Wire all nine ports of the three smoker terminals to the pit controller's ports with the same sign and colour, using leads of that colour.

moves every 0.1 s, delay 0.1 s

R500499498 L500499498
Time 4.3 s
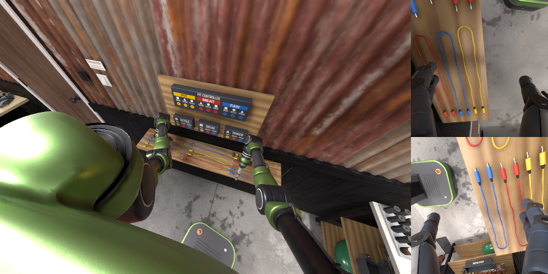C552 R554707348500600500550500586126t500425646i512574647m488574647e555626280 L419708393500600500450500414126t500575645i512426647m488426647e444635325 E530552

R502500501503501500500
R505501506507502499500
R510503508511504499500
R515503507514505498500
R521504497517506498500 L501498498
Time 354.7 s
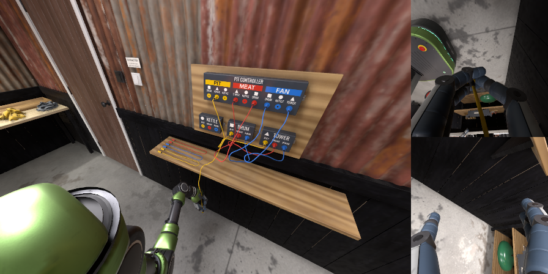C534 R590691277561547564566426491126t500425646i512574647m488574647e521644168 L493720369540588476565491576000t500500641i512501643m488498644e454659284 E527534

hold
hold
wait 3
L501499499
hold
hold
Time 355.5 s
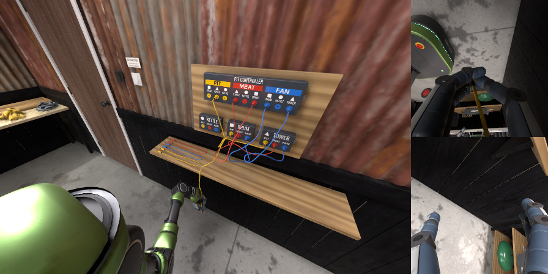C534 R590691277561547564566426491126t500425646i512574647m488574647e521644168 L492720369541588476564492577000t500500641i512501643m488498644e453659284 E527534

hold
L498504507
L496509516
L494514528
L492517535
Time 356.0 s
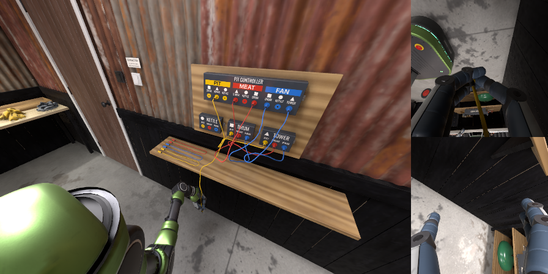C534 R590691277561547564566426491126t500425646i512574647m488574647e521644168 L492723374541588476564492577000t500500641i512501643m488498644e454657289 E527534

L491519538500500500500
L491518536t500485491i500511494m500514492
L493515530t500483489i500513493m500516491
L494511523t500480487i500515492m500518490
L496507513
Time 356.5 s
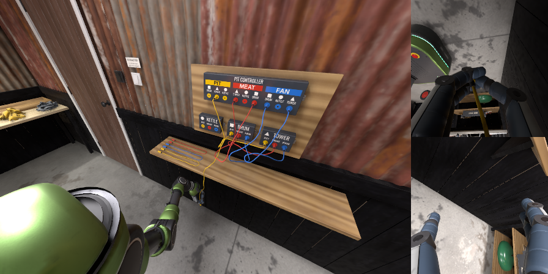C534 R590691277561547564566426491126t500425646i512574647m488574647e521644167 L489730387541588475564492576000t500500641i512501643m488498644e453651306 E527534

L498503506t500483489i500513493m500516491
Lt500488493i500509496m500512494
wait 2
Lt500488493i500509496m500512494
Lt500495497i500502498m500505497
Lt500510502i500489502m500492500
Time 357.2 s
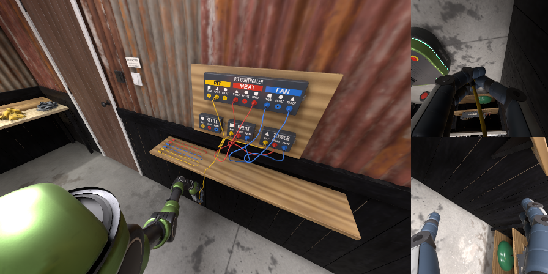C534 R590691277561547564566426491126t500425646i512574647m488574647e521644167 L488732389541588475564492577000t500500641i512501643m488498645e453648311 E527534

Lt500520504i500481503m500483502
Lt500520504i500481504m500483502
Li500483503m500485501
Li500488502m500491500
Li500491501
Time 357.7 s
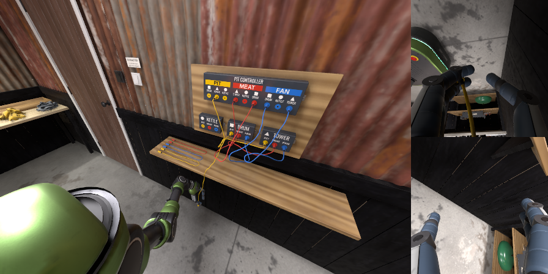C534 R590691277561547564566426491126t500425646i512574647m488574647e521644167 L488732389541588475564492577025t500521645i512480647m488477647e453648311 E527534

Li500493500
Li500496500m500501499
Lm500503499
Li500499500m500504499
Li500500501m500505500
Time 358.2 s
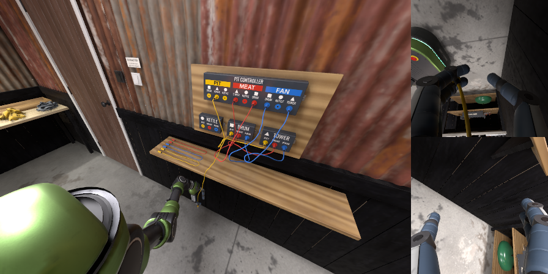C534 R590691277561547564566426491126t500425646i512574647m488574647e521644167 L488732389541588475564492577029t500521645i512476646m488474646e453648311 E527534

L500500499i500501501m500506500
Lm500506500
Li500500501m500506499
hold
Li500499500m500505499
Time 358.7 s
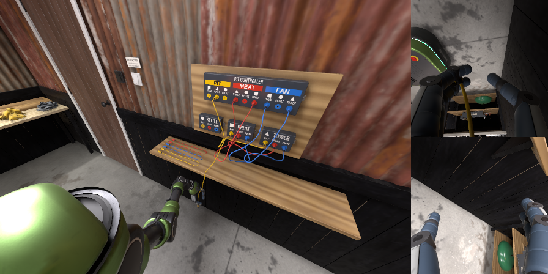C534 R590691277561547564566426491126t500425646i512574647m488574647e521644167 L488732389541588475564492577025t500521645i512479647m488479647e453648311 E527534

Li500499500
hold
Li500499500
hold
Lm500497500
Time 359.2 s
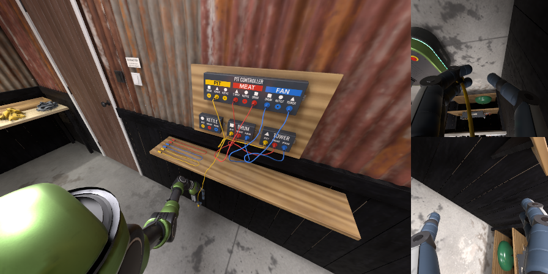C534 R590691277561547564566426491126t500425646i512574647m488574647e521644167 L488732389541588475564492577023t500521645i512480647m488481646e453648311 E527534

Lm500484501
Lm500478503
Lm500478502
Lm500477500
Lm500477498
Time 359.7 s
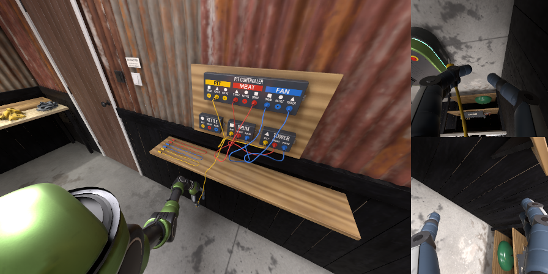C534 R590691277561547564566426491126t500425646i512574647m488574647e521644167 L488732389541588475564492577037t500521645i512480647m488456649e453648311 E527534

Lm500477496
Lm500487499
hold
Lm500497501
Lm500496501
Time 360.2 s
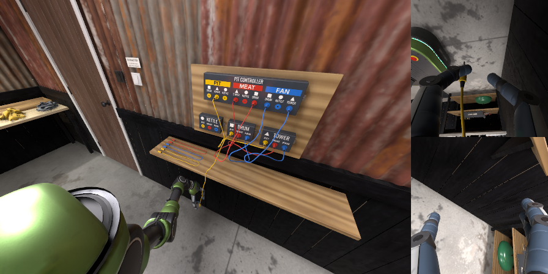C534 R590691277561547564566426491126t500425646i512574647m488574647e521644167 L488732389541588475564492577047t500521645i512479647m488435647e453648311 E527534

Lm500495500
Lm500494499
Lm500495499
hold
hold
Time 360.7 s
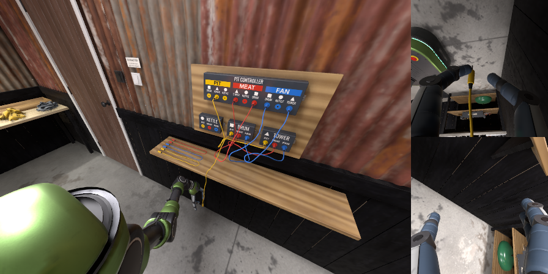C534 R590691277561547564566426491126t500425646i512574647m488574647e521644167 L488732389541588475564492577051t500521645i512479647m488426647e453648311 E527534

hold
hold
hold
hold
hold
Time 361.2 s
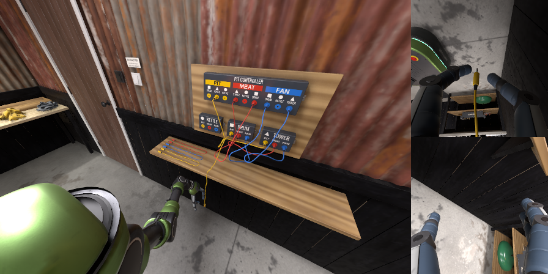C534 R590691277561547564566426491126t500425646i512574647m488574647e521644167 L488732389541588475564492577052t500521645i512479647m488426646e453648311 E527534

hold
hold
hold
hold
hold
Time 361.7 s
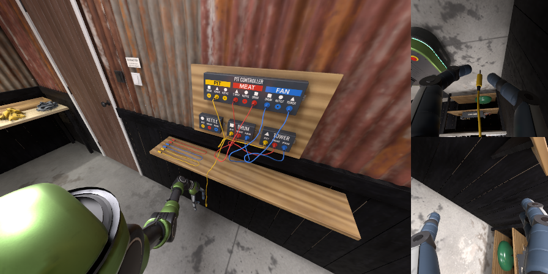C534 R590691277561547564566426491126t500425646i512574647m488574647e521644167 L488732389541588475564492577052t500521645i512479647m488426646e453648311 E527534

hold
hold
hold
hold
hold
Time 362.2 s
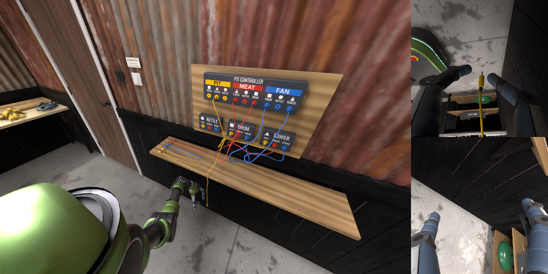C534 R590691277561547564566426491126t500425646i512574647m488574647e521644167 L488732389541588475564492577052t500521645i512479647m488426646e453648311 E527534

hold
hold
hold
hold
hold
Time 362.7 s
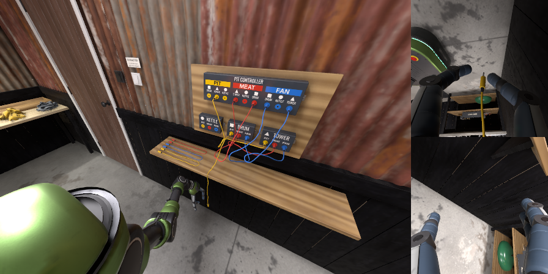C534 R590691277561547564566426491126t500425646i512574647m488574647e521644167 L488732389541588475564492577052t500521645i512479647m488426646e453648311 E527534

hold
hold
hold
hold
hold
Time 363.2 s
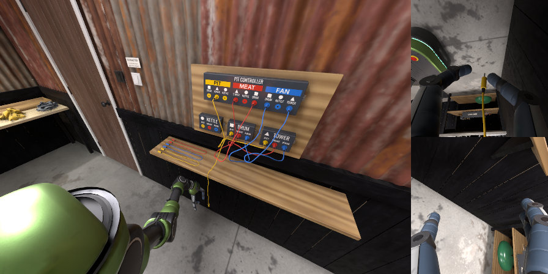C534 R590691277561547564566426491126t500425646i512574647m488574647e521644167 L488732389541588475564492577052t500521645i512479647m488426646e453648311 E527534

hold
hold
hold
hold
hold
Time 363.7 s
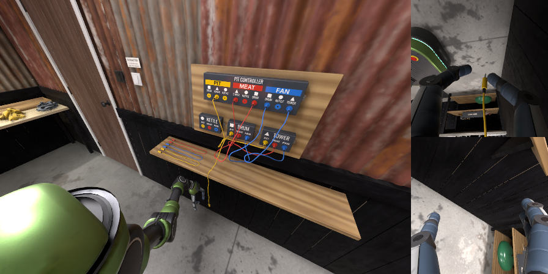C534 R590691277561547564566426491126t500425646i512574647m488574647e521644167 L488732389541588475564492577052t500521645i512479647m488426646e453648311 E527534

hold
hold
hold
hold
hold
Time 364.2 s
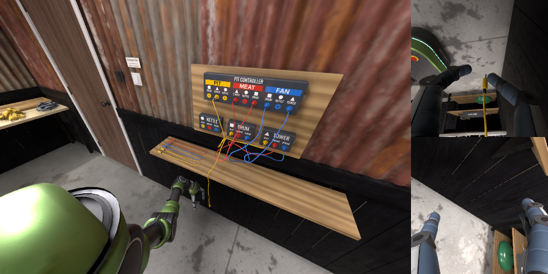C534 R590691277561547564566426491126t500425646i512574647m488574647e521644167 L488732389541588475564492577052t500521645i512479647m488426646e453648311 E527534

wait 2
Li500501500m500501500
L503500500501500499500m500510500
L505502499503500498500m500512500
L507503499504500497500m500511500
L507503498504500497500m500511500
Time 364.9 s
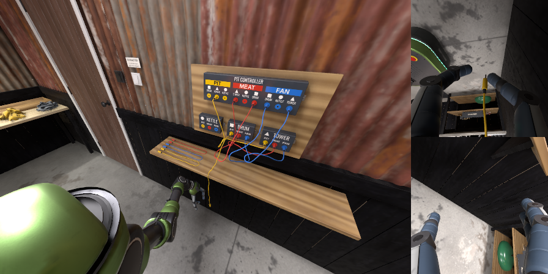C534 R590691277561547564566426491126t500425646i512574647m488574647e521644167 L489732389542588477564490576046t500521645i512480647m488437647e453648310 E527534

L508502499504500497500m500511500
L508503499504500498500m500511500
L508503499504500497500m500511500
L508503499504500497500m500511500
L508503499505500497500m500512500
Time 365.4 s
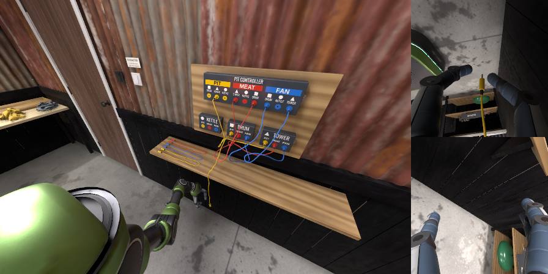C534 R590691277561547564566426491126t500425646i512574647m488574647e521644167 L492734389545587481563483576039t500521645i512480647m488451647e454649309 E527534

L508503498505500497500m500512500
L507503498505500497500m500512500
L507502499504500497500m500512500
L505501500m500512500
Lm500512500
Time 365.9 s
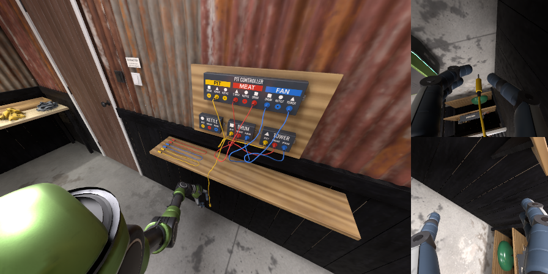C534 R590691277561547564566426491126t500425646i512574647m488574647e521644168 L495735389549586487562475574030t500521645i512480647m488468647e454650308 E527534

Lt500493498i500505499m500503499
L500500499t500499500i500499500m500503500
Lt500501500i500499500m500503500
L501499498t500500501i500501500m500504500
L506498494500500499500i500502500m500505500
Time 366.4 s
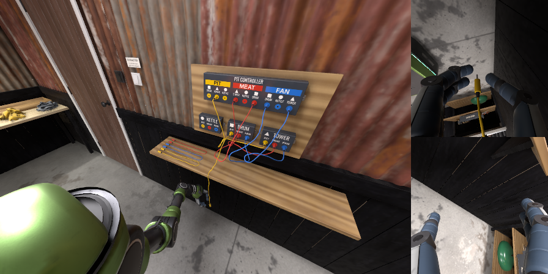C534 R590691277561547564566426491126t500425646i512574647m488574647e521644168 L496736389550586488562474574023t500520645i512481646m488478647e454650308 E527534

L511498488499500498500t500497499i500503499m500503499
L515498484499500497500t500488495i500510497m500509497
L515497484499500497500t500497499i500502499m500503499
L511497489t500492497i500505498m500506498
L506499494t500506503i500495502m500497502
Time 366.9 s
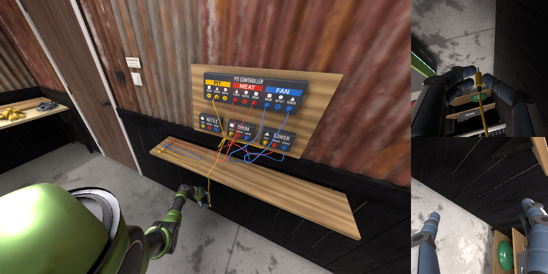C534 R590691277561547564566426491126t500425646i512574647m488574647e521644168 L500735385552584487561474574008t500512643i512488645m488486645e455652303 E527534

L502499498i500496502m500497502
Lt500507503
hold
hold
hold
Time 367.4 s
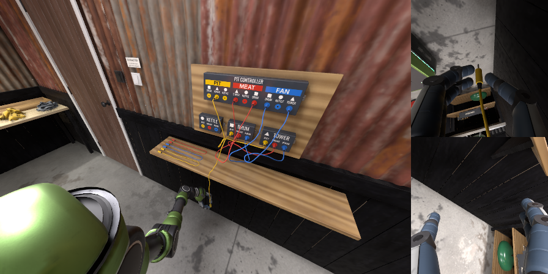C534 R590691277561547564566426491126t500425646i512574647m488574647e521644168 L502735384553584487561473574017t500518646i512484646m488483647e455653302 E527534

hold
hold
L503500497501500502500
L506501495501500504500
L506501495
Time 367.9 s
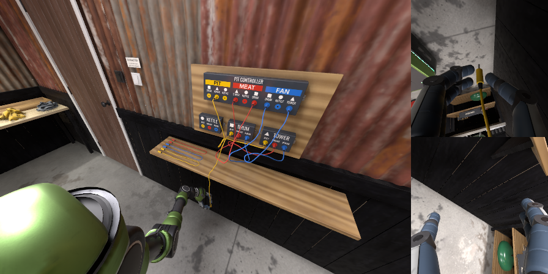C534 R590691277561547564566426491126t500425646i512574647m488574647e521644167 L502735383552585487562474574018t500518646i512484647m488483647e456653300 E527534

L504500497501500502500
hold
hold
hold
Lt500495500i500505500m500505500
hold
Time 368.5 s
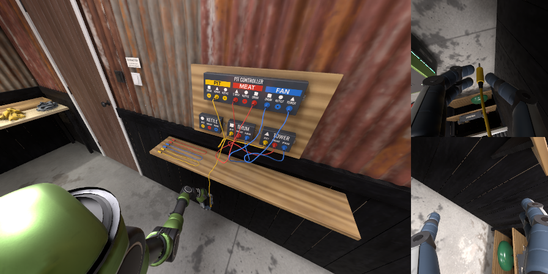C534 R590691277561547564566426491126t500425646i512574647m488574647e521644168 L504736382550586488562475574017t500518646i512484647m488483647e456654299 E527534

Lt500494500i500505500m500506500
Lt500494500i500505500m500506500
Lt500494500i500505500m500506500
Lt500500499i500505500m500501500
Li500505500
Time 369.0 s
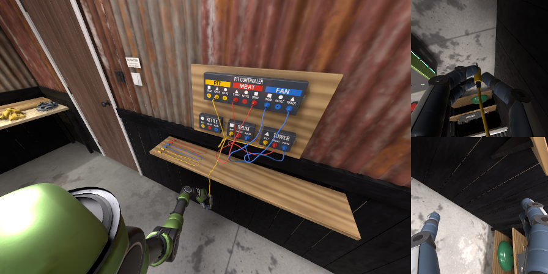C534 R590691277561547564566426491126t500425646i512574647m488574647e521644168 L504736382550586488562475574004t500511646i512491647m488489648e456654299 E527534

Lt500491497i500504498m500508497
Lt500479490i500511494m500517492
Lt500475487i500513492m500520490
Lt500479488i500510494m500522489
Lt500482491i500509495
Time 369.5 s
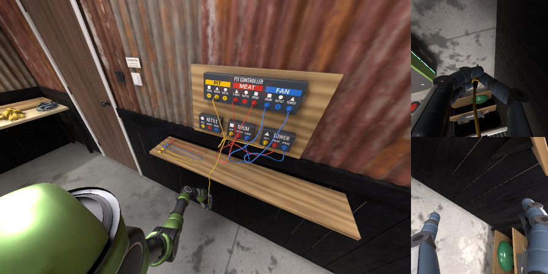C534 R590691277561547564566426491126t500425646i512574647m488574647e521644168 L504736382550586488562475574000t500505643i512499643m488489647e456654299 E527534

Lt500488494i500508497m500513494
Li500507497m500509496
Li500508497
Lt500486492i500510495m500512494
hold
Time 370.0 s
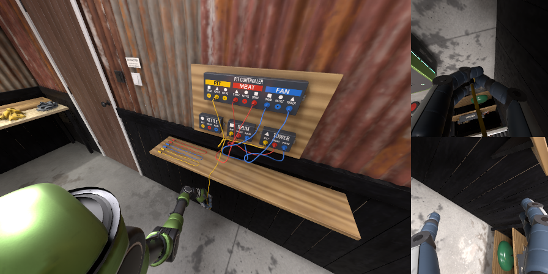C534 R590691277561547564566426491126t500425646i512574647m488574647e521644168 L504736383550586488562475574000t500502642i512497644m488497645e456654299 E527534

Li500511495
hold
hold
hold
hold
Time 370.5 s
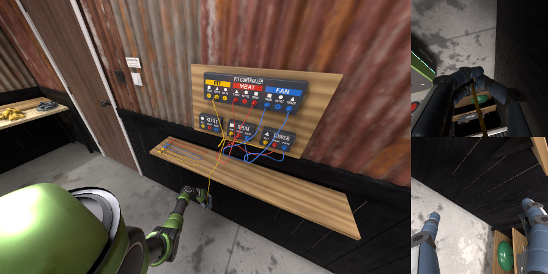C534 R590691277561547564566426491126t500425646i512574647m488574647e521644168 L504736383550586488562475574000t500501642i512498644m488497644e456654299 E527534

hold
hold
hold
hold
hold
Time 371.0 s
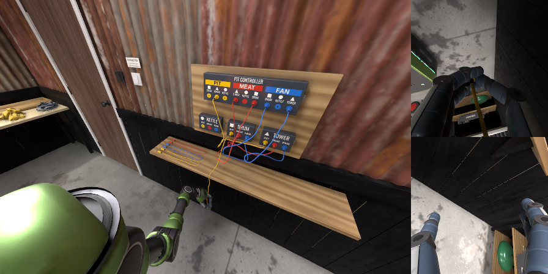C534 R590691277561547564566426491126t500425646i512574647m488574647e521644168 L504736383550586488562475574000t500501642i512498644m488498644e456654299 E527534

hold
hold
hold
hold
hold
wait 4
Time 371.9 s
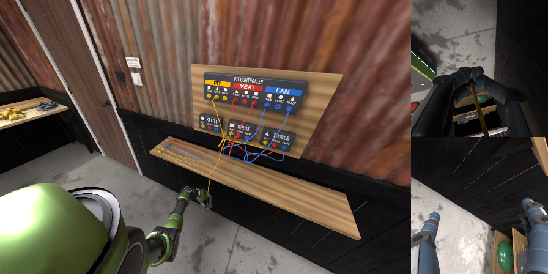C534 R590691277561547564566426491126t500425646i512574647m488574647e521644168 L504736383550586488562475574000t500501642i512498644m488498644e456654299 E527534

hold
hold
hold
hold
hold
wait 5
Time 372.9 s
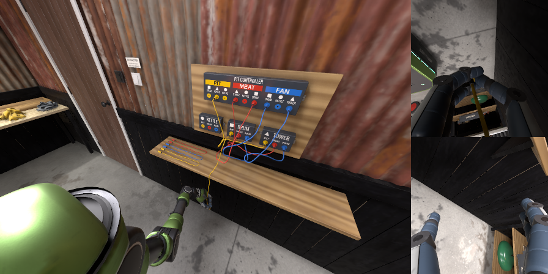C534 R590691277561547564566426491126t500425646i512574647m488574647e521644168 L504736383550586488562475574000t500501642i512498644m488499644e456654299 E527534

hold
hold
hold
hold
hold
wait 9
